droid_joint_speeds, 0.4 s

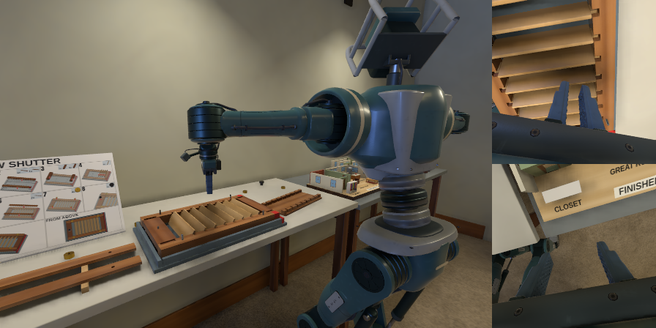R joints 72 89 -74 126 -92 89 32, 328 -374 162, 0 0 -100, 10 -100 1, 63. L joints 91 80 -99 102 -91 81 -81, 410 439 130, 2 -1 -100, 97 -22 2, 16. Torso joints 424. Base. Camera -391 695 388, 87 -45 -19, -46 -89 0

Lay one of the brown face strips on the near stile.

[0.00, 0.00, 0.00, 0.00, 0.00, 0.00, 0.00, 0.43, 0.00, -0.04, 0.02, -0.02, 0.00, 0.04, -0.15, 0.86, 0.000, 0.000, 0.000, 0.000]
